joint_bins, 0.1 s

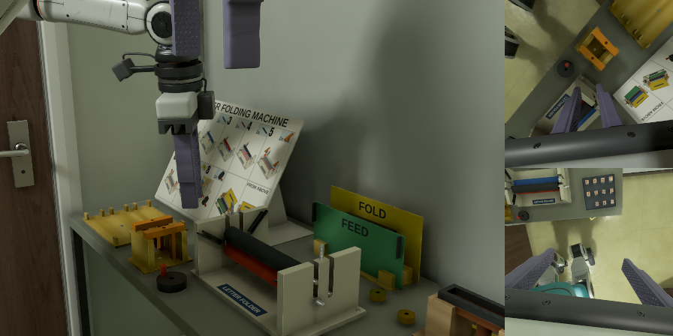R joints 159 57 -115 110 -45 111 -102, 299 -280 1117, 0 0 -100, -42 -91 0, 128. L joints 107 6 -107 76 104 -79 15, 516 -1 876, 10 2 -99, 78 62 10, 29. Torso joints 263. Base. Camera -12 -613 1140, 71 65 -27, 68 -74 0

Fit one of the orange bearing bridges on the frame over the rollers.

128 128 128 128 128 128 128 255 129 134 128 132 129 127 140 57 128 128 128 128
